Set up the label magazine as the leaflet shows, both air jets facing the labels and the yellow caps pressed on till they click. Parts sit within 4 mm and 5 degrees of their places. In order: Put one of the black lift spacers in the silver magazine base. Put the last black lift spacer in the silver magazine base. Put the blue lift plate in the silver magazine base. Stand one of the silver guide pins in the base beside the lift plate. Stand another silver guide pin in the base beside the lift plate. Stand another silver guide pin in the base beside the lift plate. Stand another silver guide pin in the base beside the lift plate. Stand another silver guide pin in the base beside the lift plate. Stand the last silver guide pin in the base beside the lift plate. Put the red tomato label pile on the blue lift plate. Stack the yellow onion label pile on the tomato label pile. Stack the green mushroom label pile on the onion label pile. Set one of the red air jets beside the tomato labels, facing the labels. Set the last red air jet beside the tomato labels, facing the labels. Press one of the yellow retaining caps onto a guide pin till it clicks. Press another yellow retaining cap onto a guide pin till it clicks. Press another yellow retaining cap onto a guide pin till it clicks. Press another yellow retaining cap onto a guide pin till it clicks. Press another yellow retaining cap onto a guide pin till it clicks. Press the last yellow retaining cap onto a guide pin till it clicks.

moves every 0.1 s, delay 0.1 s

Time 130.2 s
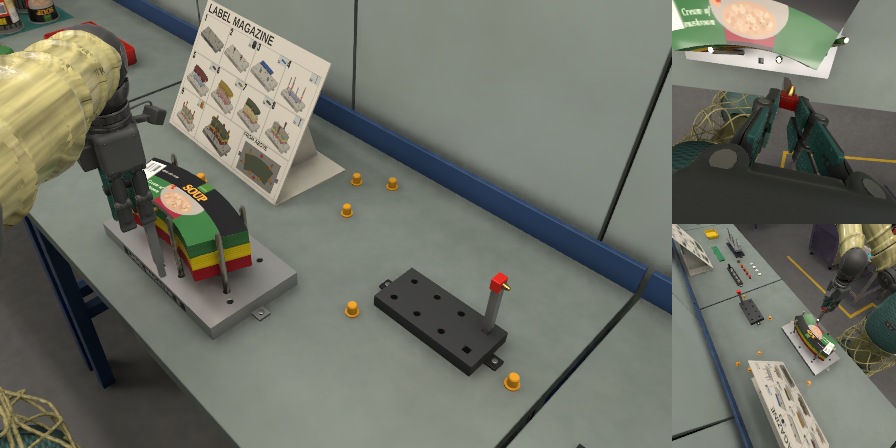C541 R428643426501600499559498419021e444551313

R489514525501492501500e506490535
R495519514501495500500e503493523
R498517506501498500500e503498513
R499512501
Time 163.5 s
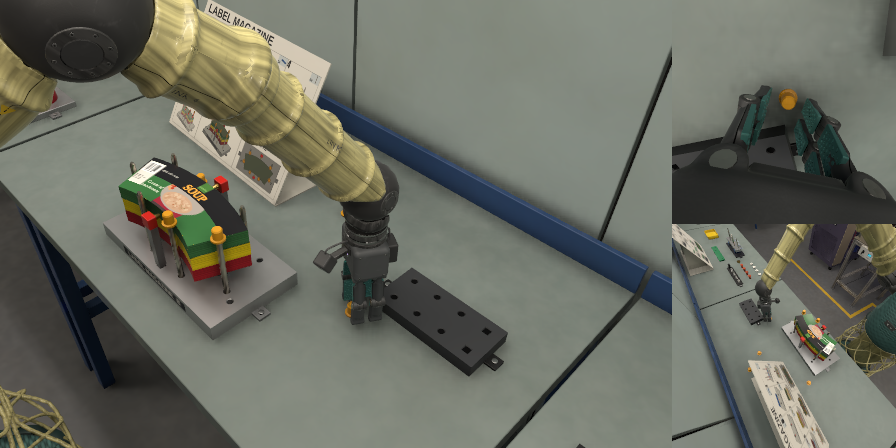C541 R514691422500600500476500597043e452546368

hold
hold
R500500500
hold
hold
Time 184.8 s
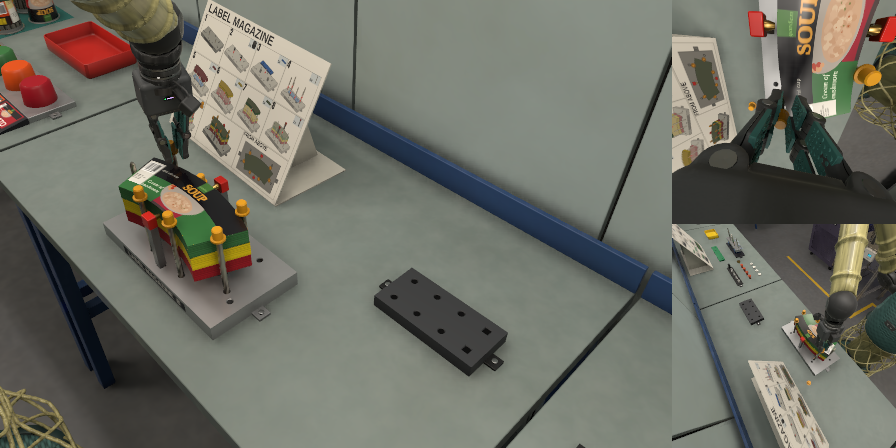C541 R432650476493599513412500452015e438530367

R500509500
R500508500
R500505500
hold
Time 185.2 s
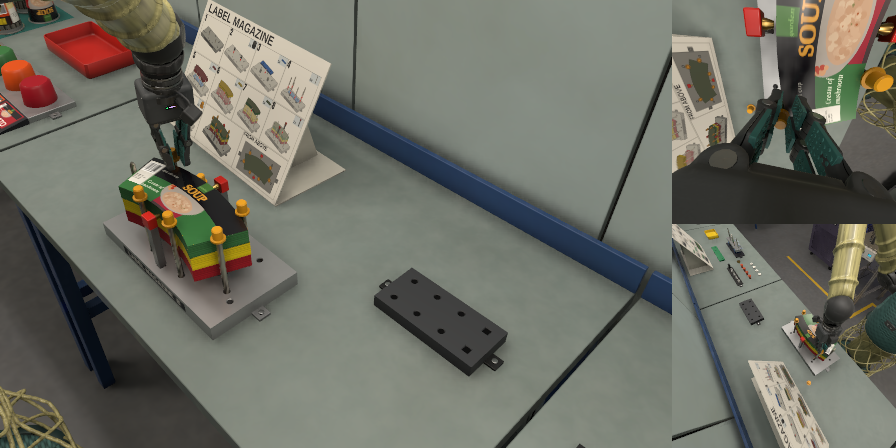C541 R432653476493599513412500452015e439531369

hold
R500504500499500500516
R500503500
R500502500
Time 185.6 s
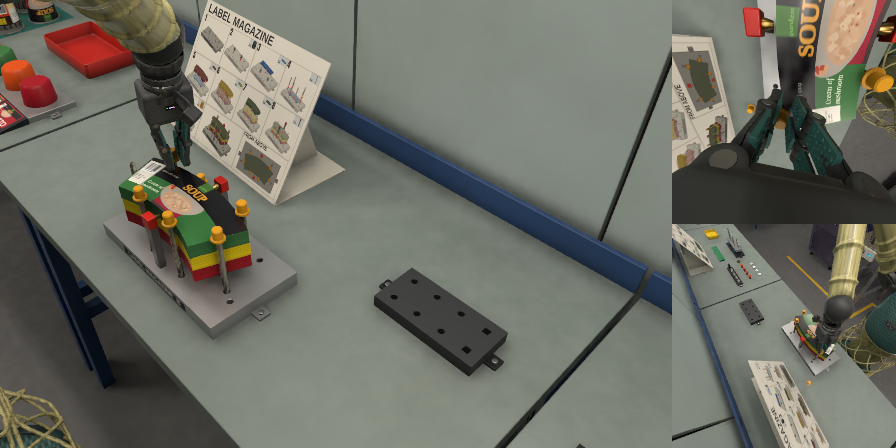C541 R432653476493599513412500452019e439531368

R500500501
R499490503499500499500
R496481506499500499511
R492479514499500499500e493494507
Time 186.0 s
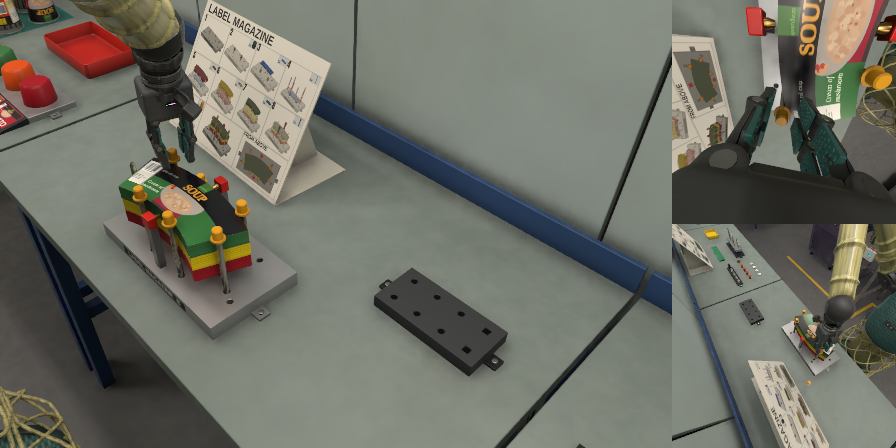C541 R432651477494599512412500452035e438530369

R489482523498500499500e492495519
R488491533496500498500e490496536
R487498540496500498500e489498547
R491507539497500498500
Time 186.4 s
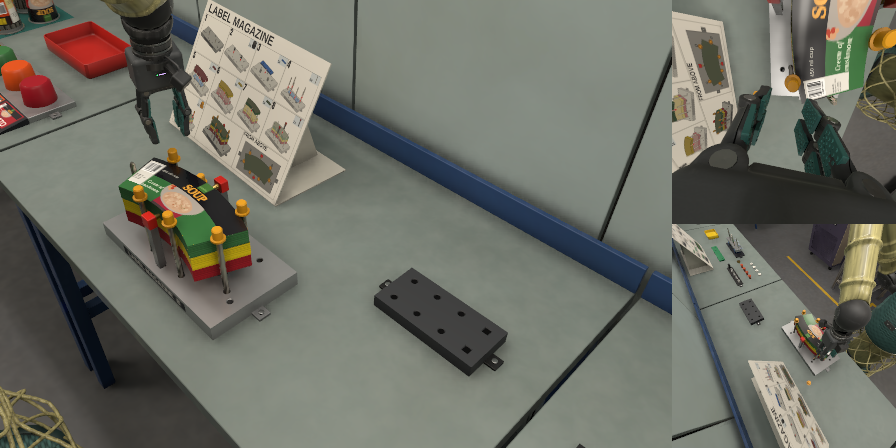C541 R427645488496600508412500452043e434528377

R497516533498500499500
R502527529498500499500
R504535528498500499500
R505541527498500498500
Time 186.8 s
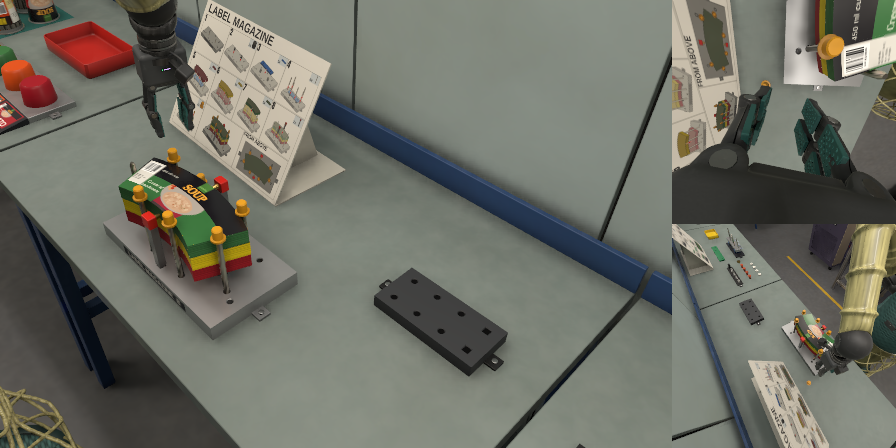C541 R427653503498600504412500452043e432531397

R506544524499500498500e505525540
R508544521499500499500e507528536
R509543518499500499500e505527533
R506538513e503522526
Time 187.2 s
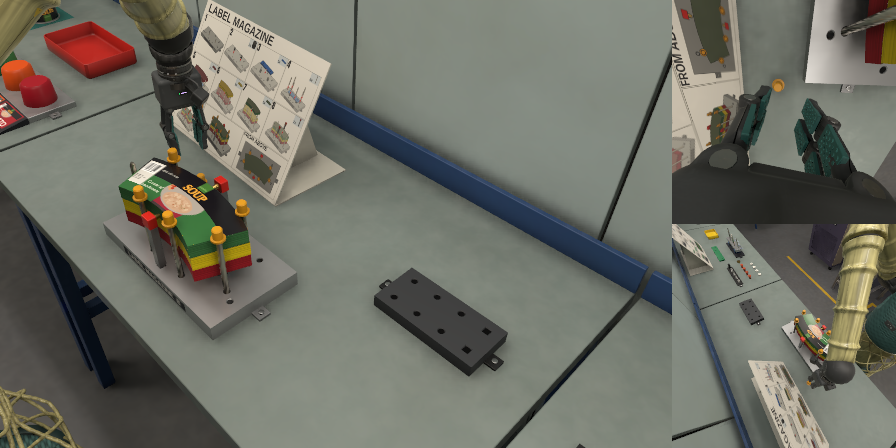C541 R429672513499600500412499452043e433542415

R502532506500500499500e502517518
R501526501e502513513
R501524500e502511511
R501519500e502508508
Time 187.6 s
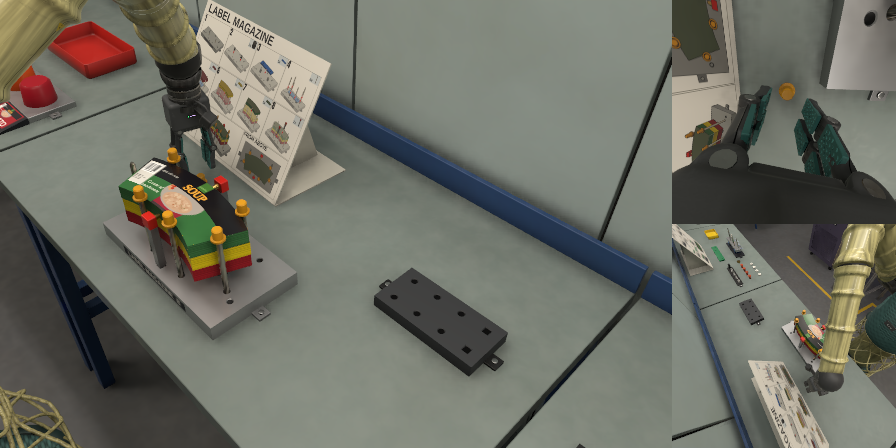C541 R431685516500600500412500452043e435550424

R500514500e501506505
R500506499
R499502499
hold
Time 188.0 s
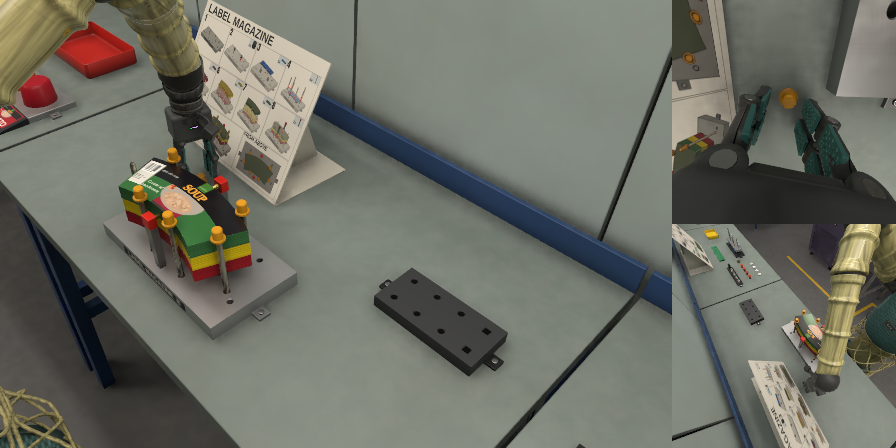C541 R431691515500600500412500452043e435553427

hold
hold
R500500500500500500465
hold
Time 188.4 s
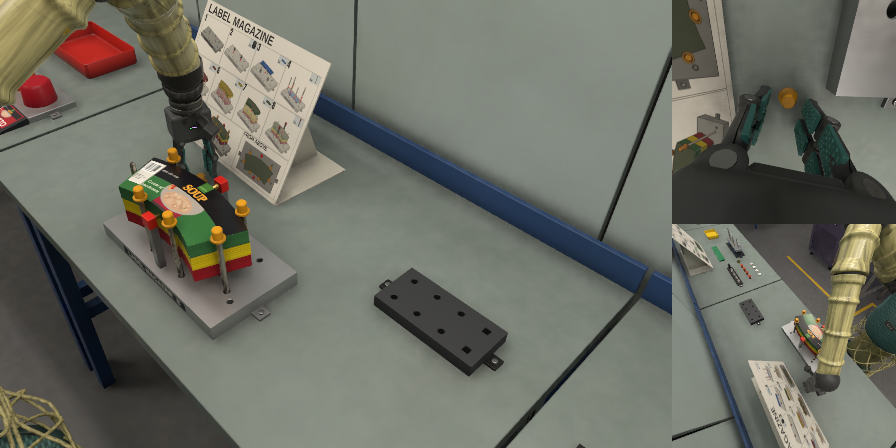C541 R431691515500600500412500452042e435553427

hold
hold
R500498500
R500489500
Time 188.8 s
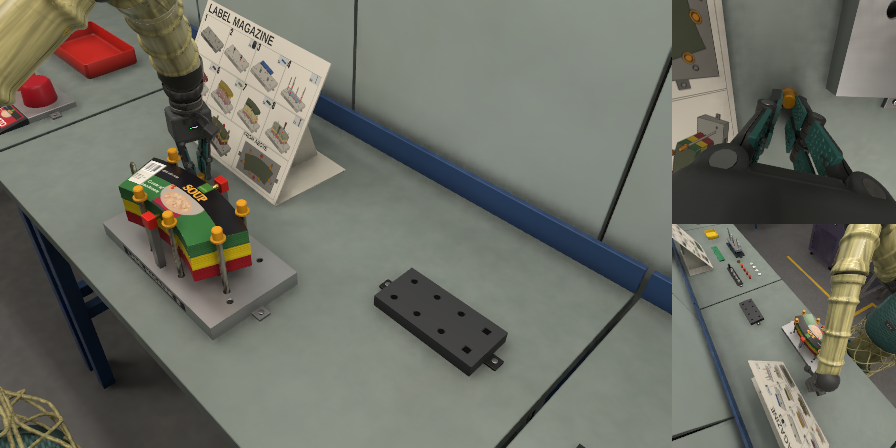C541 R431690515500600500412500452016e435553427

R499478498
R496466492
R493457485e495473473
R490454479e494471468
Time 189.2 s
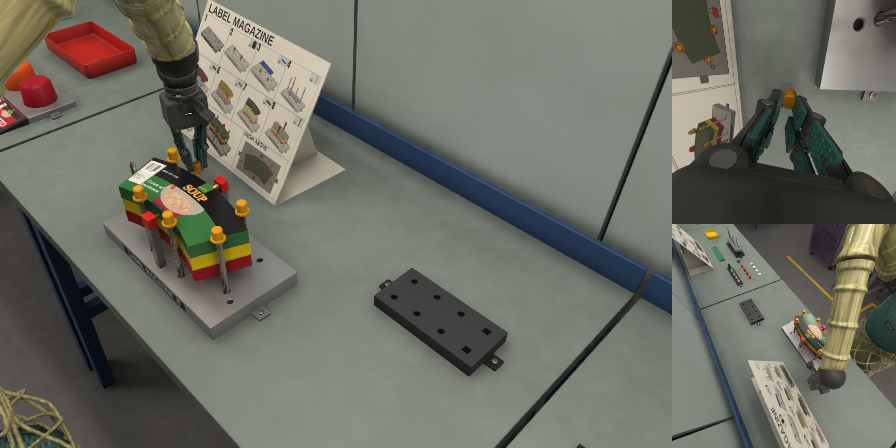C541 R429677512500600501412501452016e433544419

R488455476e492470465
R487456474e491472464
R486455473e490472462
R485459470e490474462
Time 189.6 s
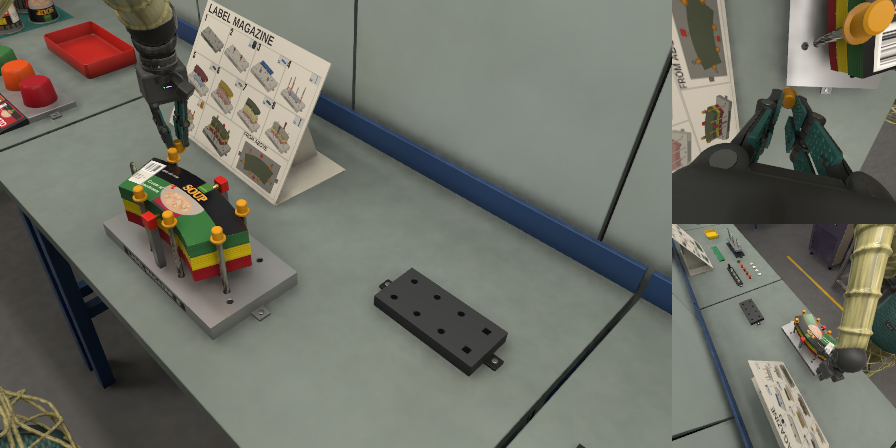C541 R424660503500600501412501452016e430534407

R484464468e490477462
R483467466e490479460
R482470464499500500500e489481460
R483480467
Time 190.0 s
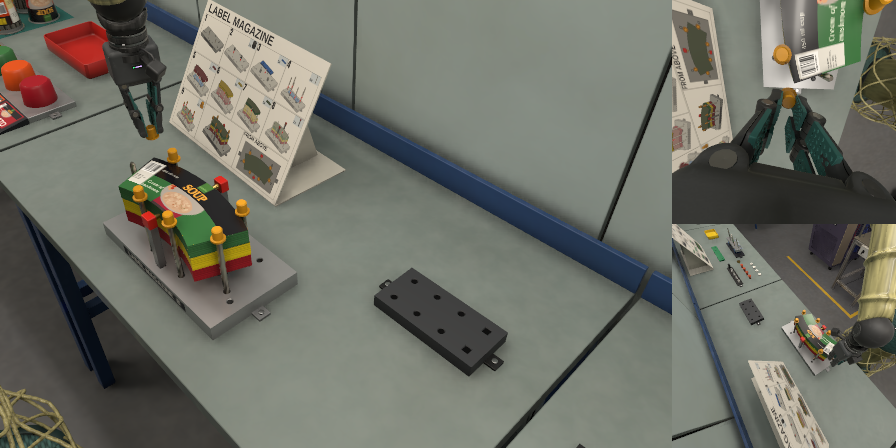C541 R417644489500600501412501452016e425523390

R486492473
R491507481
R494517487
R496519493
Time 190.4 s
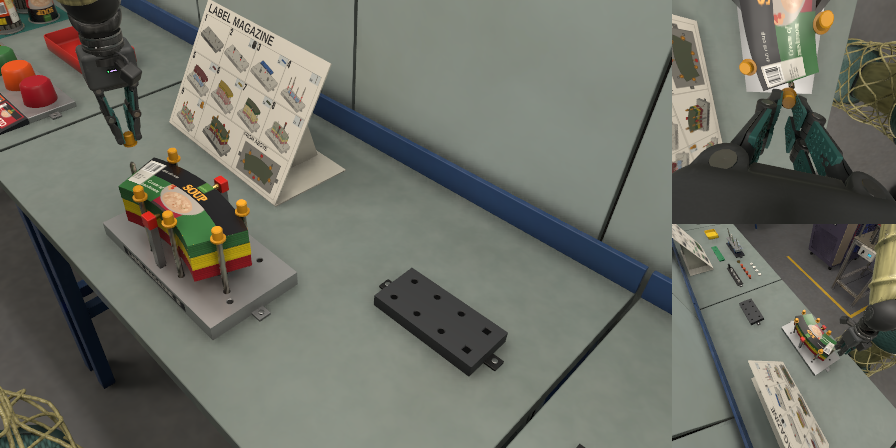C541 R412643478500600500412501452016e422518379

R498514498
R499508500
hold
hold
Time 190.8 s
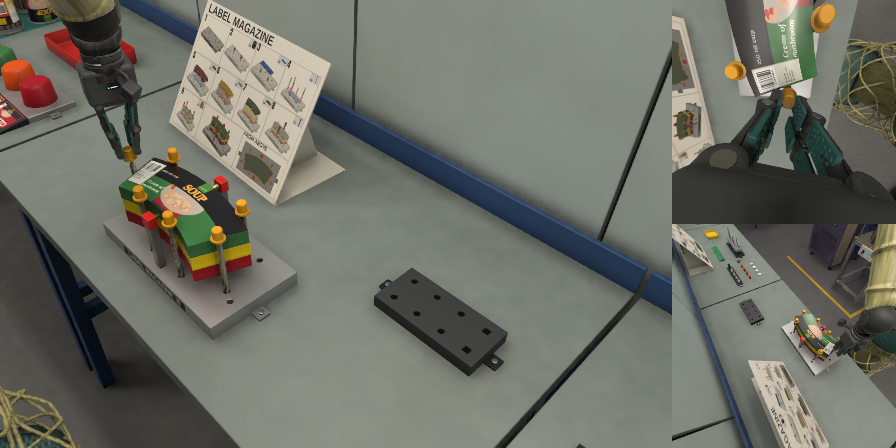C541 R411648477500600500412500452016e422519382

hold
R500504500
R500509500
R500511500
R500510500
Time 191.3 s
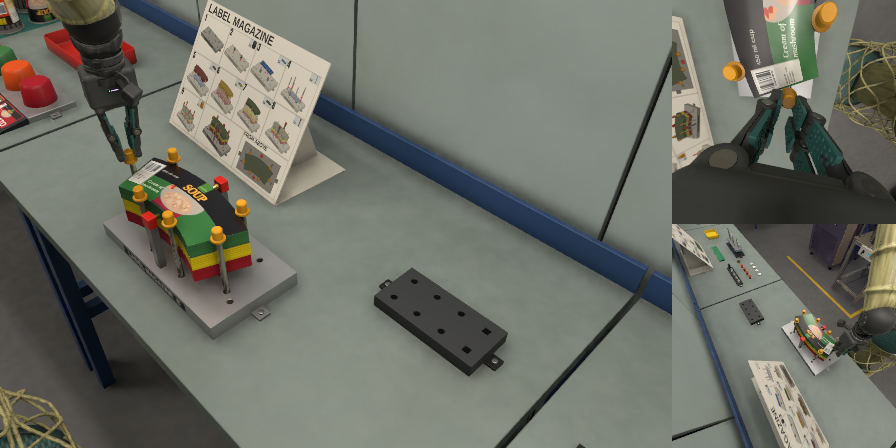C541 R411650477500600500412500452016e422520383

R500509500
R500508500e504504504
hold
R500504500
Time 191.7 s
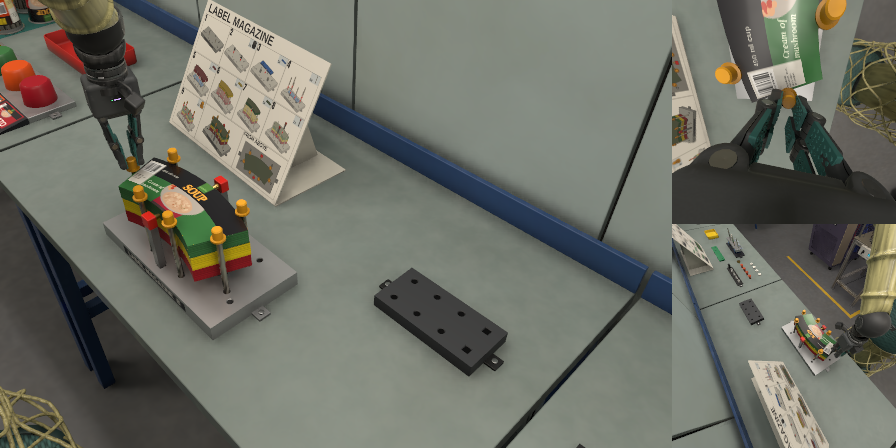C541 R411654477500600500412500452016e423521385

hold
hold
R500503500500500500516
hold
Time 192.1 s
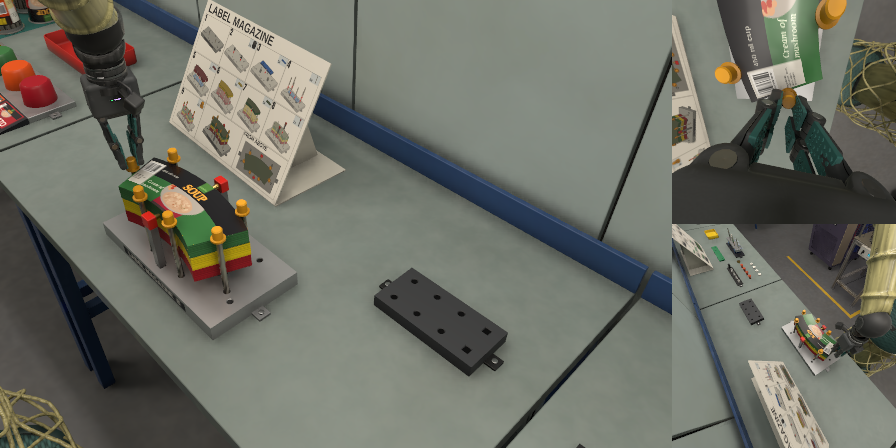C541 R411654477500600500412500452016e423521385

R500501500
R500496500
R500490500
R500484500500500500540
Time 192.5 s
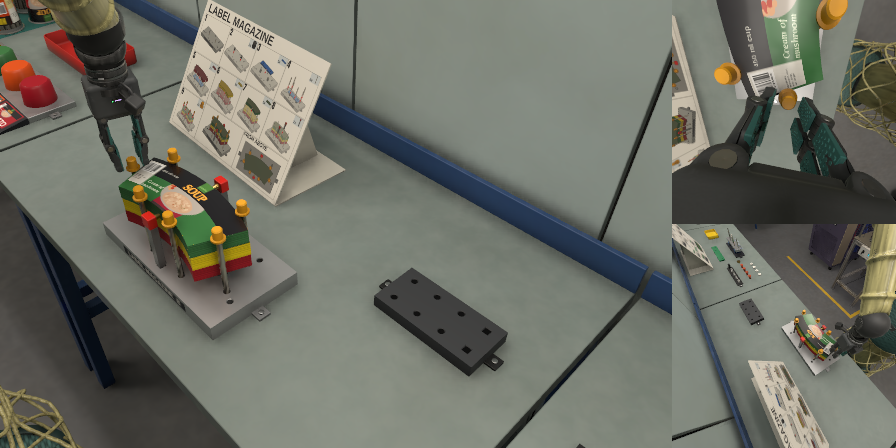C541 R412654477500600500412500452032e423521385

R500475501500500500540
R499467500500500500536
R499462500
R499461500e496495479
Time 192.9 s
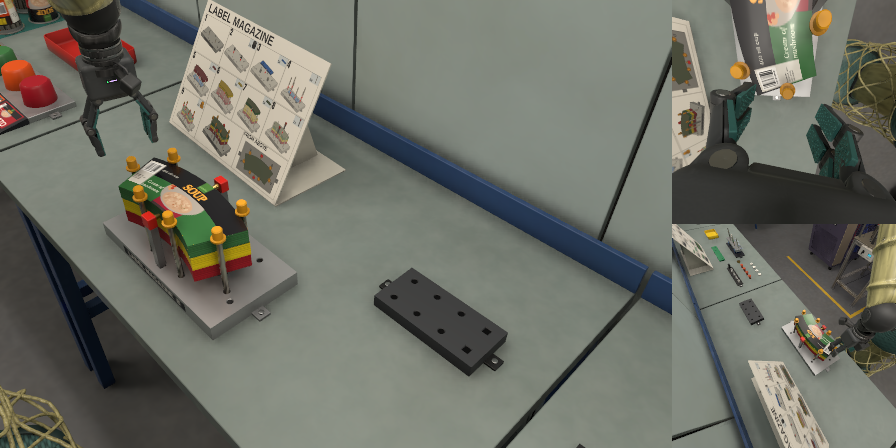C541 R412644477500600500412500452080e421518379

R500467501e498497483
R500477501e497497489
R500486501e498498494
R500491500e499499496
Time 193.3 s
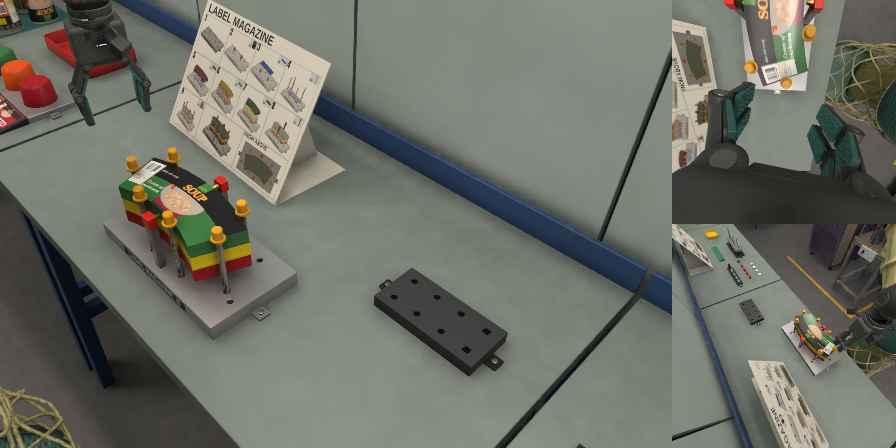C541 R411630477500600500412501452080e420516372

Re500499499
hold
hold
R499500501
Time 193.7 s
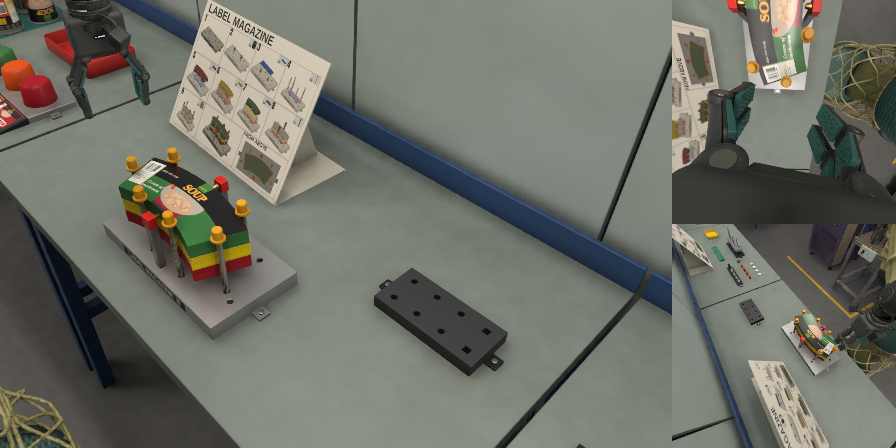C541 R412627477500600500412500452080e419516371

hold
hold
hold
hold
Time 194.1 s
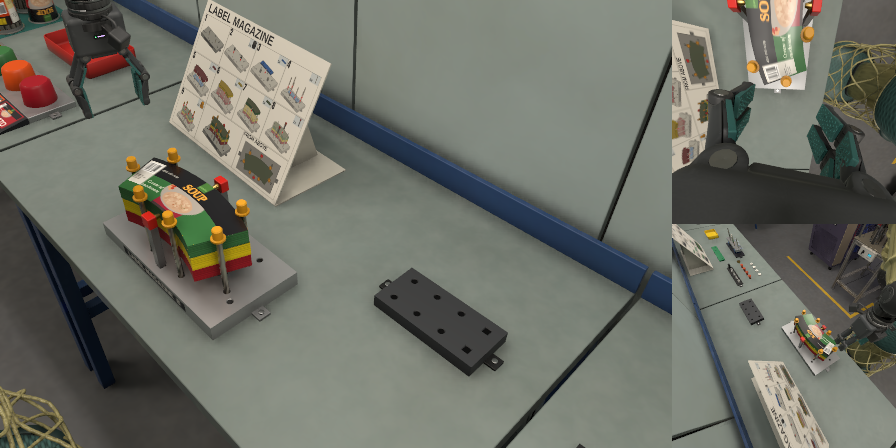C541 R411627477500600500412500452080e419516371

hold
hold
hold
hold
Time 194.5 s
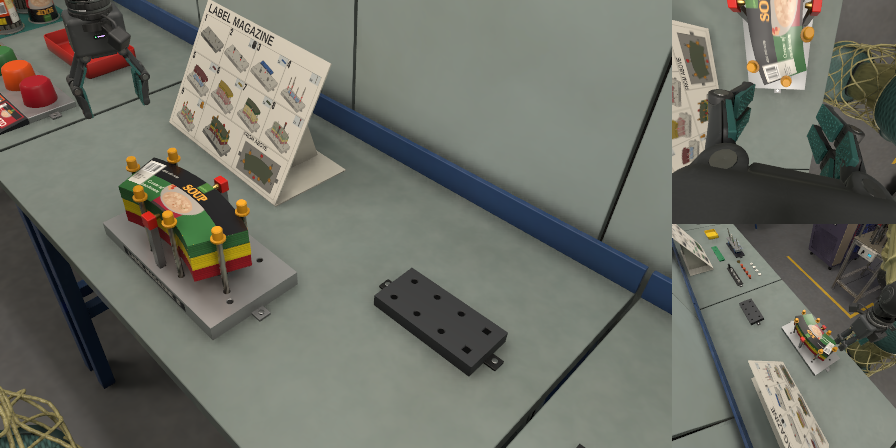C541 R411627477500600500412500452080e419516371

hold
hold
hold
hold
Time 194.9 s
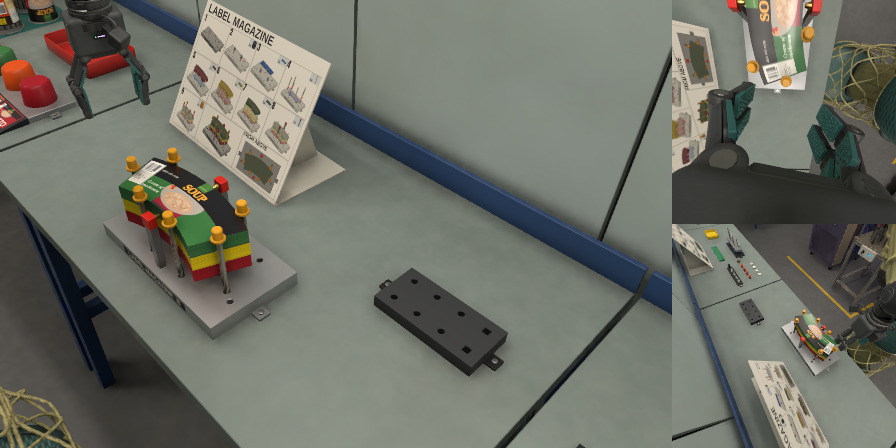C541 R411627477500600500412500452080e419516371

done
